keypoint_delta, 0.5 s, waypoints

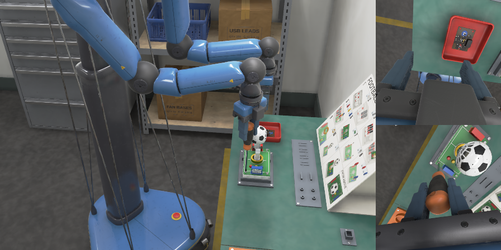R 165 840 1075, 0 100 0, 80 1 60, 33. L 267 929 1393, 0 100 0, -15 0 -99, 84. Base. Camera 1045, -2 60 80, 100 3 0

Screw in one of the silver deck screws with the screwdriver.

R501506500525501543475500458 L501501500500499499500499499 B500500500
